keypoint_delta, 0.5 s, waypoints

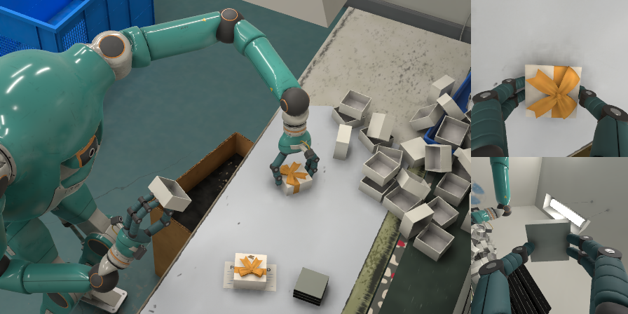R -126 1224 979, 59 -70 40, -57 -71 -41, 50, tips 0 -32 145, 12 34 147, -12 34 146. L 210 1379 1214, 8 98 -19, -91 0 -41, 71, tips 0 48 145, 12 -40 146, -12 -40 147. Camera 2157, 3 73 68, 100 -4 0

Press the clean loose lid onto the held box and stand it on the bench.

R500500500492490494508510506t500512497i500490498m500490498 L490457489501496501472505490t500488499i500511499m500510499
